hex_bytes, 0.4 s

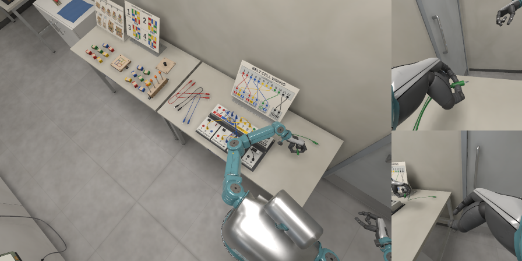R 667 1324 49, -51 71 49, 69 1 72, 8, tips 15 30 124, 16 64 126, 6 43 74. L 457 1423 426, 14 83 -54, -98 18 2, 1, tips 18 -35 105, 19 -57 108, 6 -46 63. Base. Camera 2387, -12 91 39, 99 13 0

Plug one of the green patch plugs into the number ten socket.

800800800800800800E978008008008008008008008008007CA9E342778F4CCC67FFF800800800800800800800800800800800800
